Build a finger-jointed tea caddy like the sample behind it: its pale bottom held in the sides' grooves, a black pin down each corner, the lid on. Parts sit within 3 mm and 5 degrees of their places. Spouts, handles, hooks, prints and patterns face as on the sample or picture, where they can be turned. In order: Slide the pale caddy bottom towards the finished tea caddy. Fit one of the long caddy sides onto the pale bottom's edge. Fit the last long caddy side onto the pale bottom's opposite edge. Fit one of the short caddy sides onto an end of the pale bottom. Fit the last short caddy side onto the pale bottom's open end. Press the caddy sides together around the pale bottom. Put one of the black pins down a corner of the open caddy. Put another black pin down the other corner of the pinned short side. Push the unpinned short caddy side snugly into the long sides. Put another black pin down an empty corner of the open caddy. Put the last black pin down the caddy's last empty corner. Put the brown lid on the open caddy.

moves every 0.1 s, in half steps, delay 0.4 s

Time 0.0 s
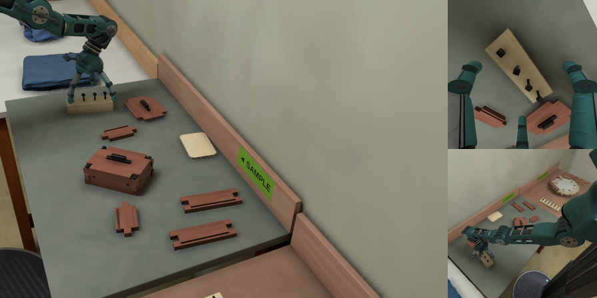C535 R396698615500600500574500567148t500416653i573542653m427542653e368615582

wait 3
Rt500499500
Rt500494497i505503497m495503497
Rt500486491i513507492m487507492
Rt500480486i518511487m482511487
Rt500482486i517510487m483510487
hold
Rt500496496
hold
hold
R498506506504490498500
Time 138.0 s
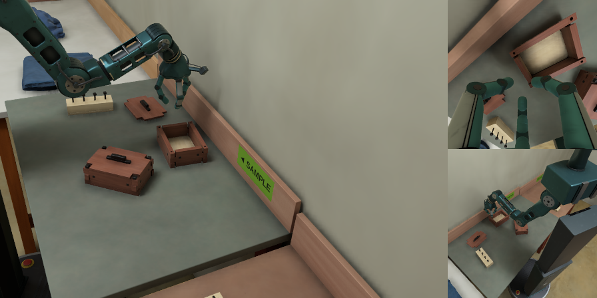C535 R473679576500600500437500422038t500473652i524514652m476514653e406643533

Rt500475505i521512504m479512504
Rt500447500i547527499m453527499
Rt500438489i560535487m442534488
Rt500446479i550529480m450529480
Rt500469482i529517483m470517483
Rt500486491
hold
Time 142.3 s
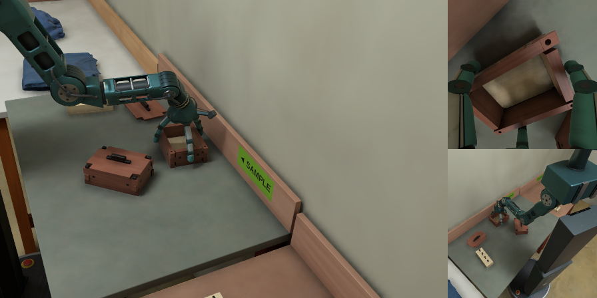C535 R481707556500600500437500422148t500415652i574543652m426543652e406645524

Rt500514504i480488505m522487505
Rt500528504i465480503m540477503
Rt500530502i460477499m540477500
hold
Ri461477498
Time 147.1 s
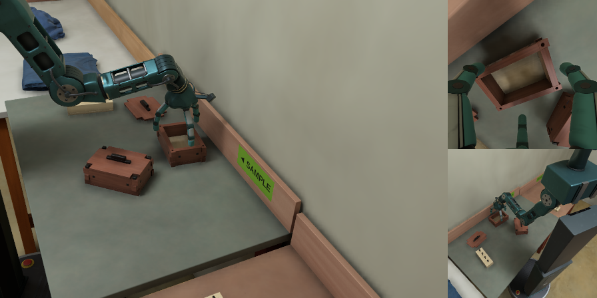C535 R478693558503600501452502412133t500425652i565537653m435537653e405645524

R458492535495422482500t500506500i489494500m510494500
R456496538493422481500t500507500i490494500m510494500
R454500537493422478500t500508500i490494500m510494500
R452502538489422476500t500509500i490494500m510494500
R452504541487424475500t500509500i490494500m510494500
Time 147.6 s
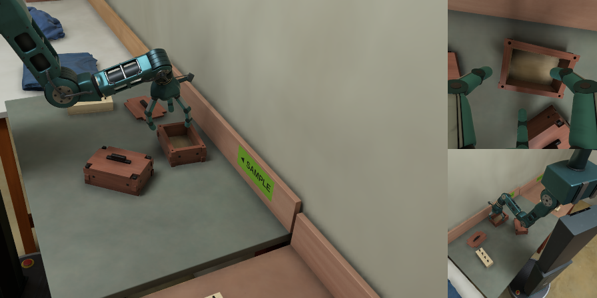C535 R468690566517599504520501402103t500436652i550529652m450529653e401647525

R452508541487424472500t500509500i490494500m510494500
R452514541487426472500t500510500i490494500m511494500
R455516540484426470500t500512500i490494500m511494500
R455518540481426471500t500512500i490494500m511494500
R458518539479428470500t500512500i489494500m511494500
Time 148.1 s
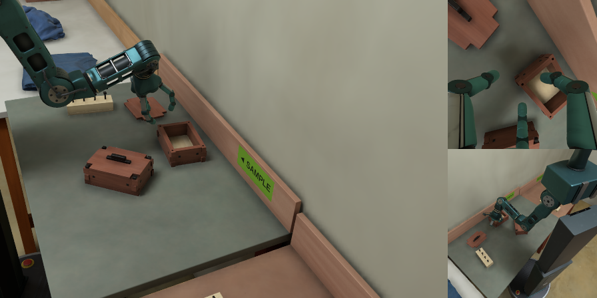C535 R456691577533594512577481438071t500449652i535520653m465520653e395649528

R459520538477430469500t500512500i491495500m505497500
R462520537475430469500t500512500i495497500m505497500
R465520535474430471500t500512500i497498500
R469520533471430474500t500506498i490494496m511494496
R470518531469430475500t500501500i499499500m501499500
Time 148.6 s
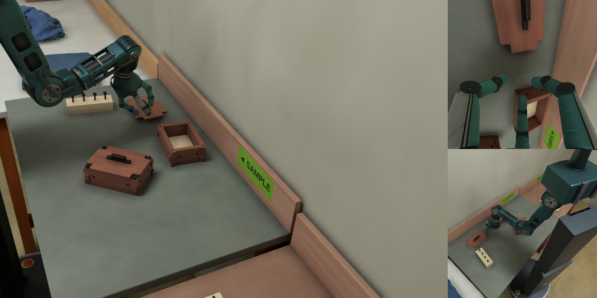C535 R445695587546586522588452502036t500468653i520512653m480511653e387650530

R473514530465430477500t500503499i497498499m502499499
R475512527464430479500t500511496i490494494m510494494
R478508526464430482500t500501501i503502501m497502501
R476506525462430485500t500498502m495503502
R476502525461430487500
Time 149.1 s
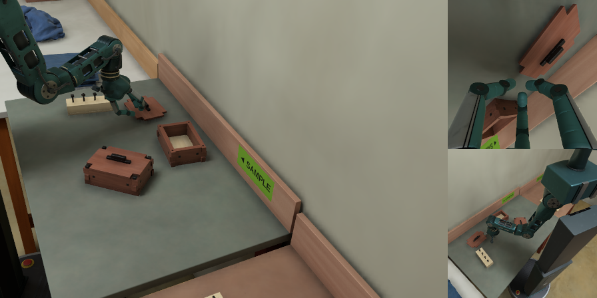C535 R437700596549581531553444564020t500478652i515508652m486508652e383650534

R476498525462430489500
R474494526461428494500
R471492526462428497500
R467490529463428498500
R464488529464428500500
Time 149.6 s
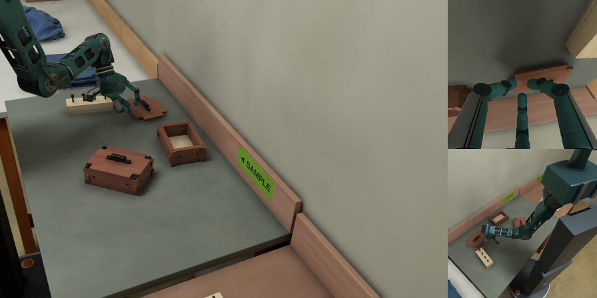C535 R431701603540586531493469595023t500480653i517510652m483510652e381648541

R460484532465426503500
R456484531465426506500
R455482533468426508500
R454482534469424511500
R454480534472428513500
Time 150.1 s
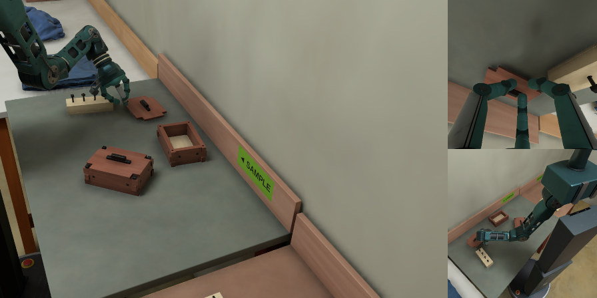C535 R422698610523595522434499575023t500480653i517510652m483510652e379646547

R455482533477434514500
R465486525485448512500
R476492515489466510500
R487496506494482506500
R496498502
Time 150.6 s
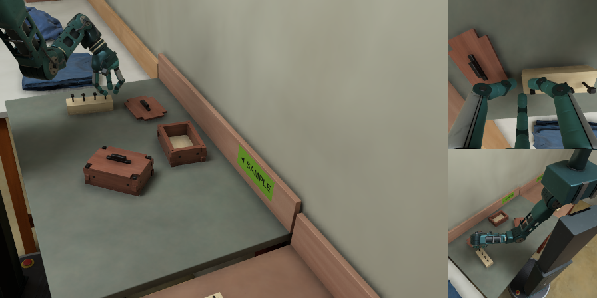C535 R409694619505600504402504519023t500480653i517510652m483510652e378643555

hold
hold
hold
R499508502502504501500
R499516502503506499500
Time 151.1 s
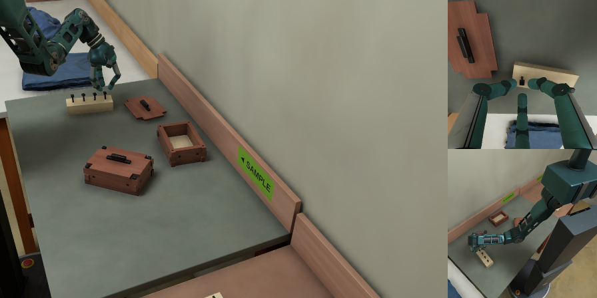C535 R406693621500600500400500502023t500480653i517510652m483510652e377642557

R499520502501506498500
R500522500500504500500
R500518500
R500514500
R500508500
hold
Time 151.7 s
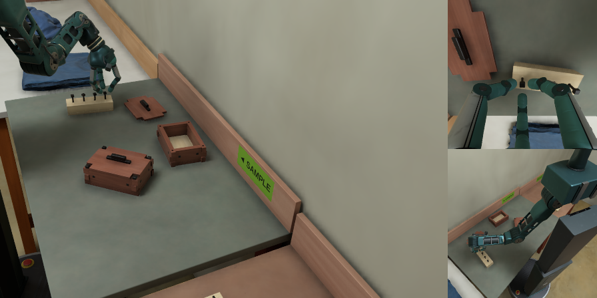C535 R406697621500600500400500506023t500480653i517510652m483510652e377642557

hold
Rt500503500i498499500m502499500
Rt500506500i496498500m504498500
Ri496497500
Rt500506500i495497500m504498500
Ri495497500m504498500
Rt500503498i496498498m503498498
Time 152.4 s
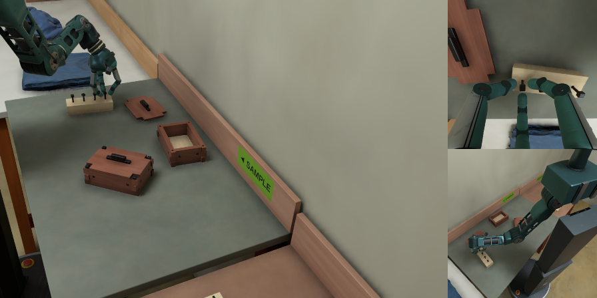C535 R406699621500600501400500506021t500481653i517510653m484509652e377642557

Rt500506496i492495495m507496496
Rt500509495i489493493m510495494
Rt500507497i491495495m506496497
hold
hold
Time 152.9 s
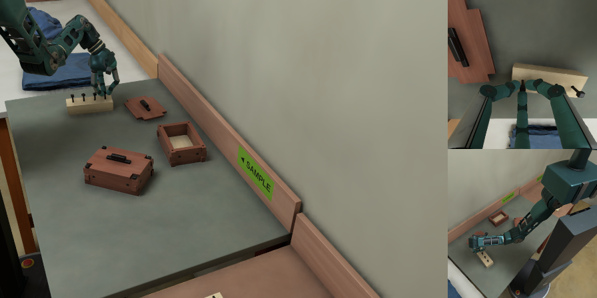C535 R406698621500600501400500506011t500487653i513507653m489507652e377642557

R500494500
R500486500
R500476500
R501468498
R504464493
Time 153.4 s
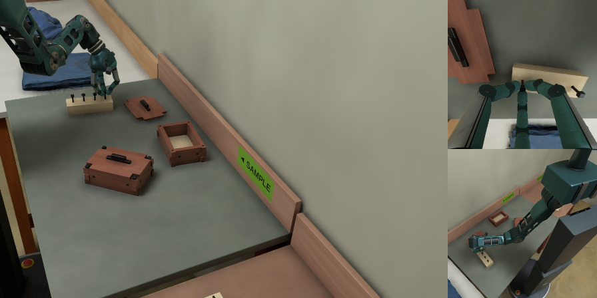C535 R406698621500600501400500506009t500487652i512507652m490506651e377642557

R513464484
R531468463500502500500
R551472440
R566478417500504500500
R575482406
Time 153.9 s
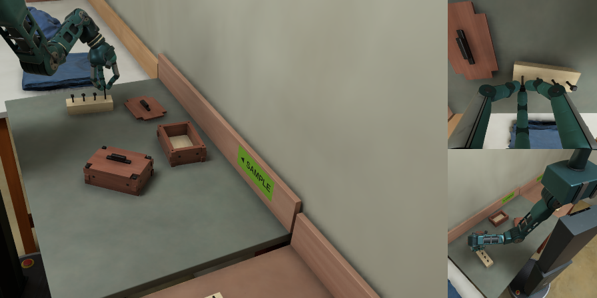C535 R406691620500600501400500506009t500487652i512507652m490506651e378642556

R579488404t500508496i490493494m506496496
R581492405498502499500t500507497i492494495m505497497
R581494405498504499500i492494494
R581496405498504499500i492494495
R579496404498504499500i492494495
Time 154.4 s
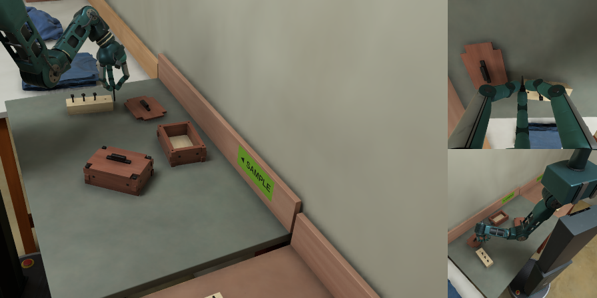C535 R422685602500600501400500508009t500487652i512507652m490506651e382648542

R579496404i492494495
R579496404500504500500t500507496i491493495
R579496404i492494495
R579496404498504499500i492494495
R580498406i492493495
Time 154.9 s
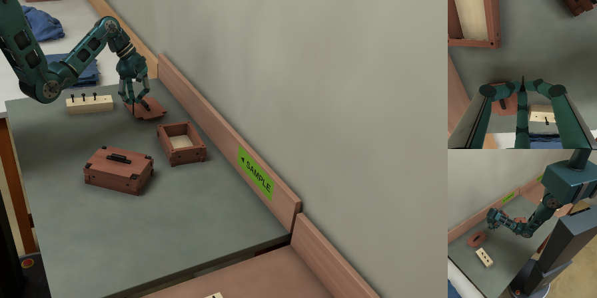C535 R443683576500600501401500511009t500487652i512507652m490506651e386650531

R578502410498502499500i490493494m506496497
R572502415501502498500t500508496i489492493m507496496
R555504433t500510495i488491492m509495495
R536502456498502499500t500508496i490492494m506496497
R518500480498502499500t500506497i492493495m504498498
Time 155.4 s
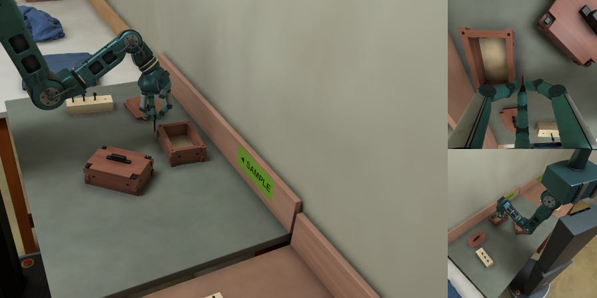C535 R463683551499600501401499514009t500488652i512507652m490506651e393650525

R505500496i492493495
Ri492493496
Ri492493496
Ri492493495
Ri492493495
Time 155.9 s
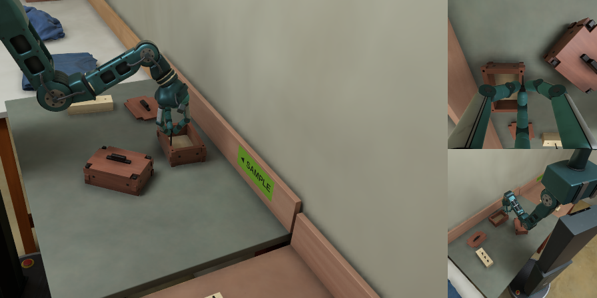C535 R474683539499600501401499515009t500487652i512507651m490506651e397648523

Ri492493495
Ri492493495
R500500500i492493495
R502502497500498500500i492493495
R504506493500496500500i492493495
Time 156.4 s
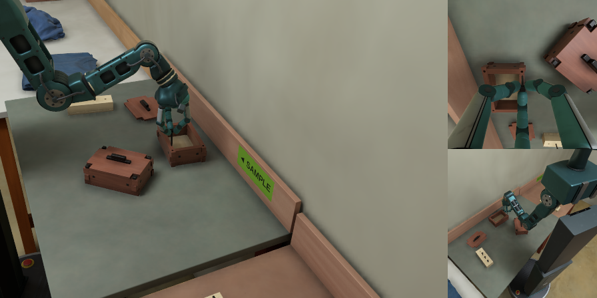C535 R474683539500600501401500515009t500487652i512507652m490506651e397648523

R504510493500496500500i492493495
R504512493499496502500i492493495
R502510497i492493495
R503510499i492493495
R500512500i492493495
R500512500i492493495
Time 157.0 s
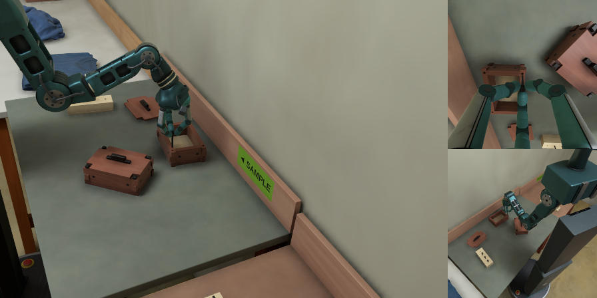C535 R475685538499600500401499513009t500487652i512507652m490506651e397648522

R500510500t500507497i492492495
R499508502i491492494
Rt501508496i490491493m506497497
Rt501510495i489490492m507496496
R498506499i489490493m508495496
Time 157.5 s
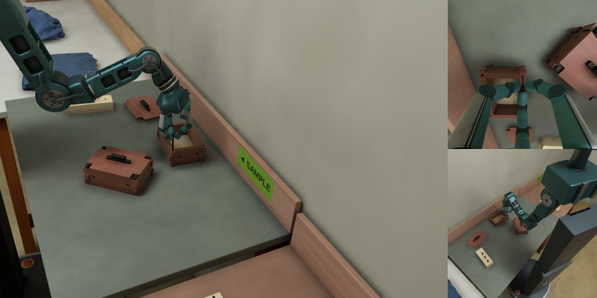C535 R475687538499600500401499512009t500487652i512507652m490506651e397649522

Ri489490493
Rt500507497i491493495m505497498
R500502500t500503499i497497498m502499499
Rt500499500i501500500m499500500
R499502502t500499500m499501500
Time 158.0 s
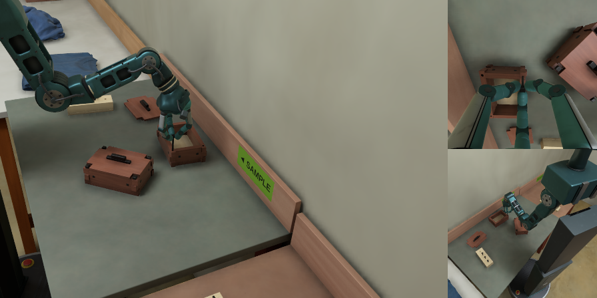C535 R475688538500600500401500512008t500488652i512507651m490506651e397649522

Rt500498500i501501500m498501500
R500500500t500498500i501501500m498501500
hold
hold
R500500500t500498500m499501500
Rt500498500i501501500m498501501
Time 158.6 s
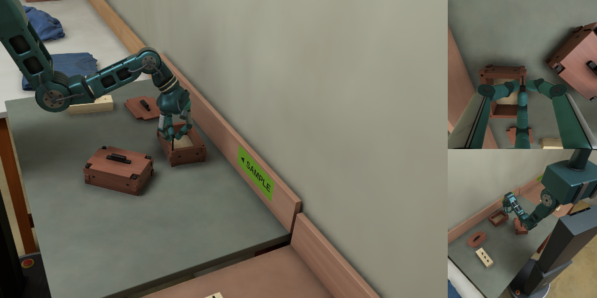C535 R475688538499600500401499512013t500485652i514508652m488507651e397649522

R500498500t500498500m497502501
R499492502
R499484502i501501501m498501501
R497480501
R498482499
R500488500
hold
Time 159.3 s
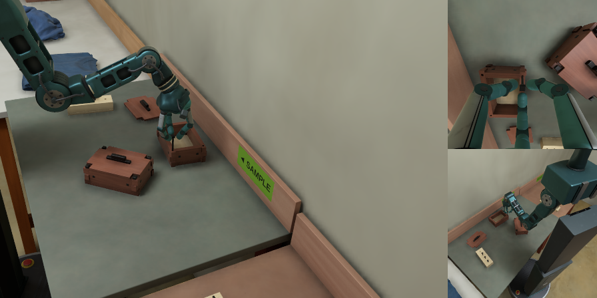C535 R475686538499600500401499512019t500482652i516509652m484509652e397648522

hold
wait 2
R499504502499500497500
R501508503t500502500i497498500m502499500
Rt500504500i495497500m504498500
Rm504498500
